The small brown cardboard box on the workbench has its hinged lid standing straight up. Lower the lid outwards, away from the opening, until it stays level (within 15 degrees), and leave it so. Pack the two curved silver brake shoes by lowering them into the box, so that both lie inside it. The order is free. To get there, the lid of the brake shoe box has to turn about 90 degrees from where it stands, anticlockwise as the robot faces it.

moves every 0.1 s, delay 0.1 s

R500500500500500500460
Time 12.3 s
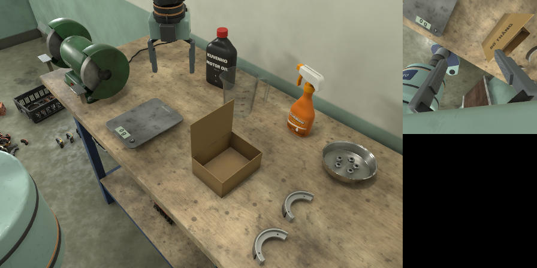C543 R483602418500600500600500494080e408500378

R505503497500504500460
R514507493500510500460
R526514487500515500500
R537519482500518500460
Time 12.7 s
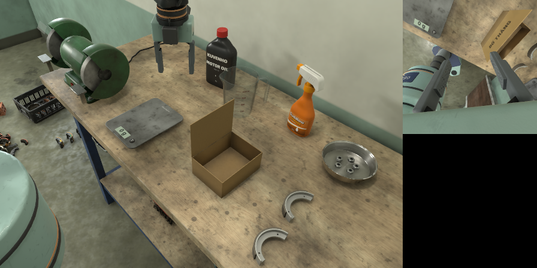C543 R486604417500600500599500487051e410501379

R544524478500518500460
R546527477500518500500
R544532478500518500500
R539538481500518499500
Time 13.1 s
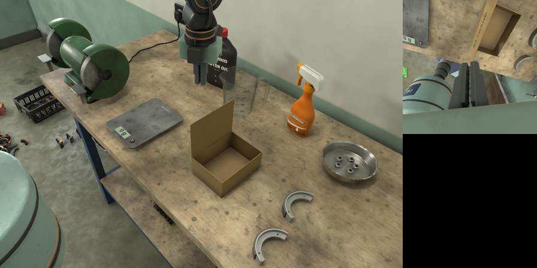C543 R502613409499600500593501464000e421508381

R530545486500518499500
R520549490500518499500
R510545494500518500500
R505535497500518499500
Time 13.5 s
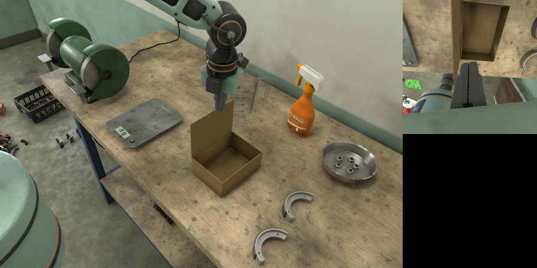C543 R512629404500600500583500444000e433519384

R501521499500514499500
R499510500
hold
hold
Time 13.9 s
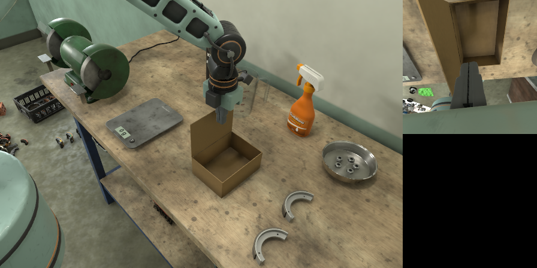C543 R513637403500600500573500432000e436524387

hold
R500499499
hold
hold
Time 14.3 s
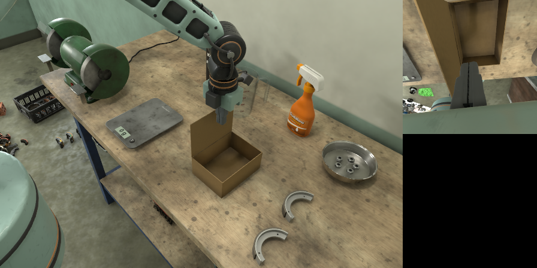C543 R513637403500600500573500432000e436524387

R499499502
hold
R500499501
hold
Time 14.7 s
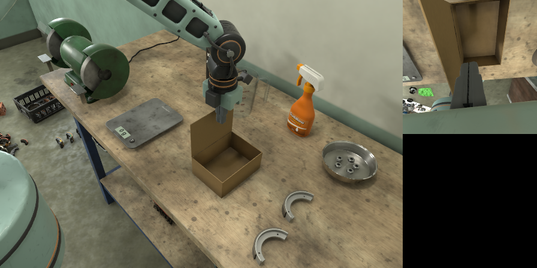C543 R512637404500600500573500432000e436524387

hold
hold
R493502508
R487505515
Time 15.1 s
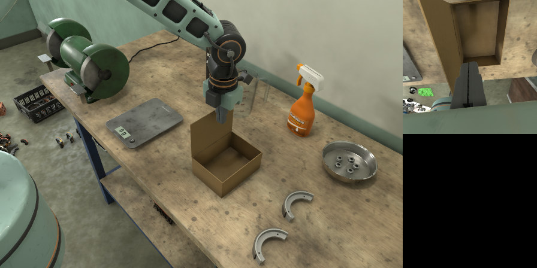C543 R513637404500600500573500432000e436524387

R481505522
R479504524
R476505528
R472510530
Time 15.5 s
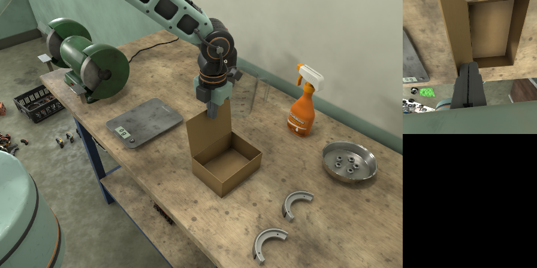C543 R506639412500600500573500432000e433523391

R471517531
R473524529
R477531525
R481536520
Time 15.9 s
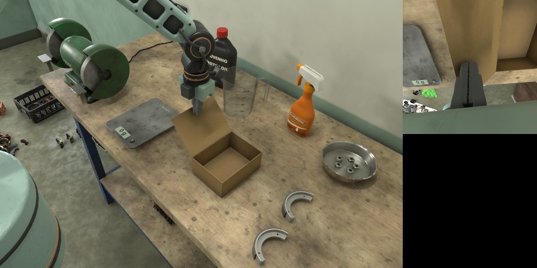C543 R496646423500600500573500432000e429523397

R486537514
R491534509
R495527505
R497520503
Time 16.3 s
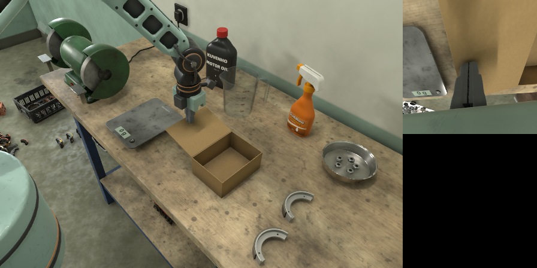C543 R491659428500600500573500432000e430530403

R499511501
hold
hold
hold
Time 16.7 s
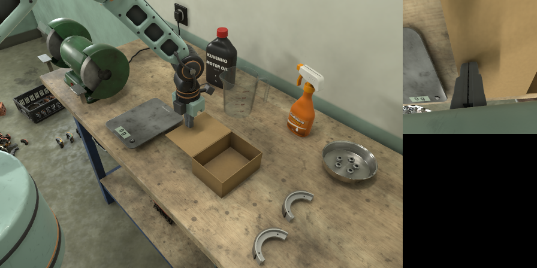C543 R491663429500600500573500432000e432533404

hold
hold
R500499498
hold
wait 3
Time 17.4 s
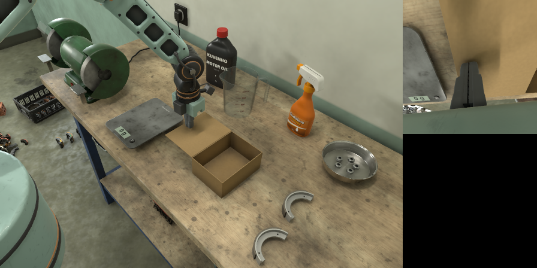C543 R491663428500600500573500432000e432533404

R506491494
R514484488500501500516
R528481476501502500500
R537486468501502500532
R546492461
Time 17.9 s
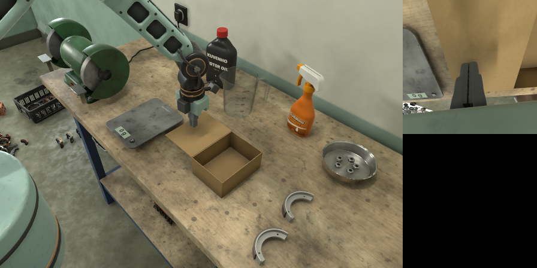C543 R495659424500600500573500431000e433531401

R547496460500501500500
R548500459500502499500
R548502460
R548504459501502499500
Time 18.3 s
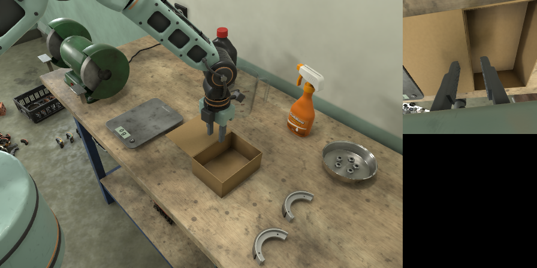C543 R512657410500600500571500430032e442535392

R547506459
R547508459501502499500
R547510460
R547511460500502499500
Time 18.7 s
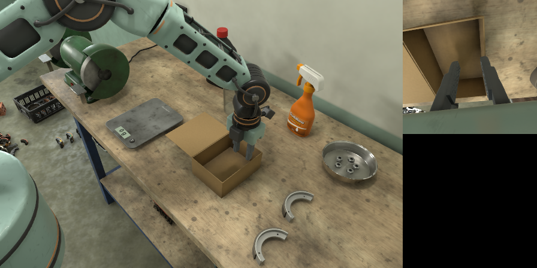C543 R530659395501600501570500428032e452544382

R547512460500502499500
R546513461
R543513464501502499500
R534512471
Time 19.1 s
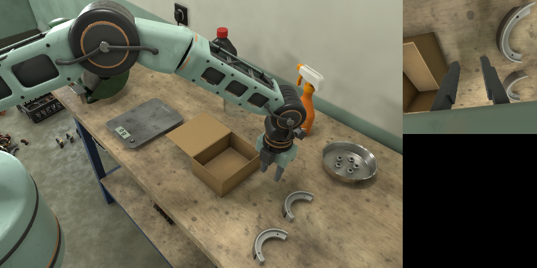C543 R547663380502600502568500427032e462560372

R525508479501502499500
R513504489
hold
R501500499
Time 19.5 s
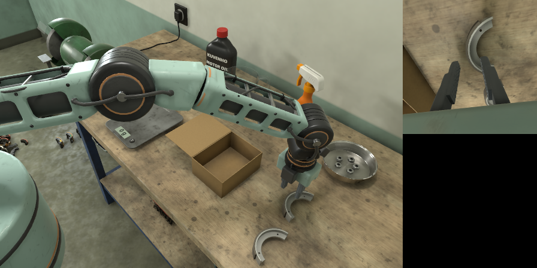C543 R557667371502600503566500425032e467575365

hold
hold
R501513500
R502525500
R501529500
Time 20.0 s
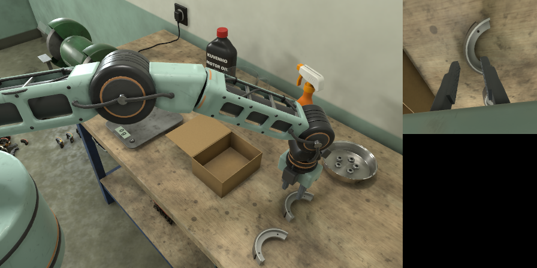C543 R557667371503600503566500425032e467576364

R501522500
R500512500
R499507500
R500503500
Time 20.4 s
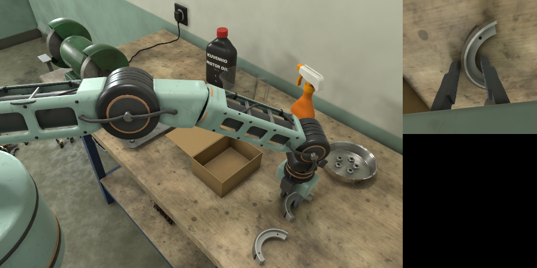C543 R558676371503600503566500425032e468584364

hold
hold
R500500500500500500468
hold
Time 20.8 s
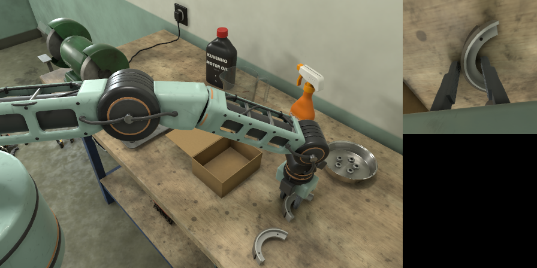C543 R558677371503600503566500425032e468585364

hold
hold
hold
hold
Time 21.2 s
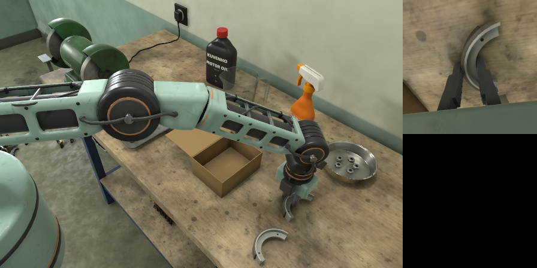C543 R558677371503600503566500425019e468585364

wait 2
R499487500
R496474502
R488459509
R478454517
R467459527
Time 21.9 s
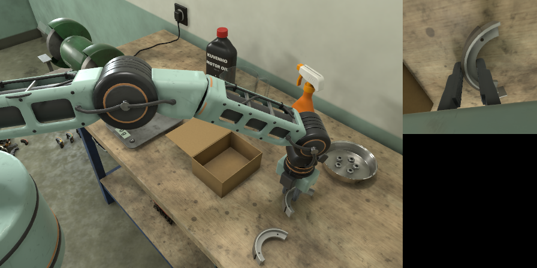C543 R556670372503600503566500425019e467576365

R458469534e475438531
R452482538
R450490540
R450496539
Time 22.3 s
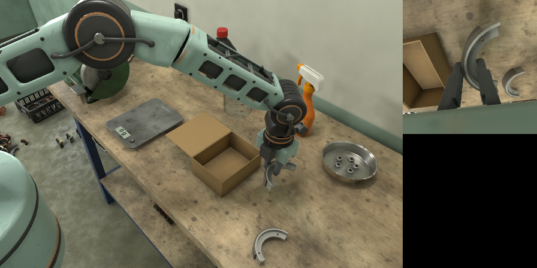C543 R543658384503600503566500425019e458552376

R452498537
R461499530
R472499522
R485499512
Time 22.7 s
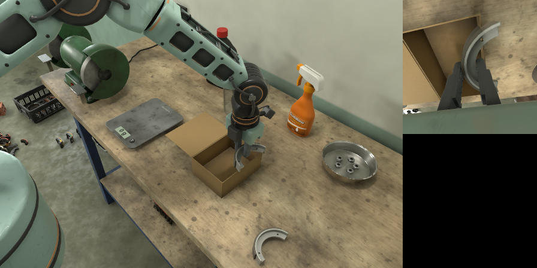C543 R526657397503600502566500425019e449540385

hold
hold
hold
R500516499500499500500
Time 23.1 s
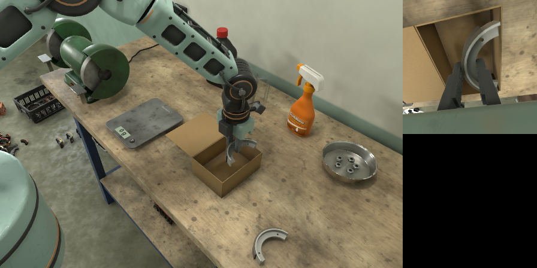C543 R522657401503600502566500425019e447538387

R499533499500498500500
R499545499
R500543500500499500500
R500532500
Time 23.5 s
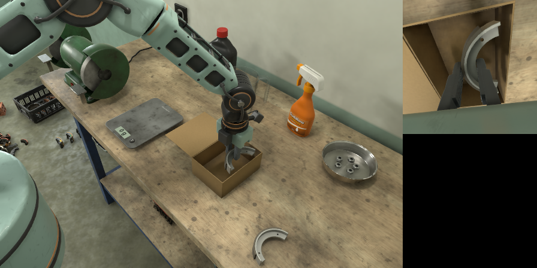C543 R522667401502600502568500426019e450544387

R500521500
R501511500
R500506499500500500510
R500502500500500500509
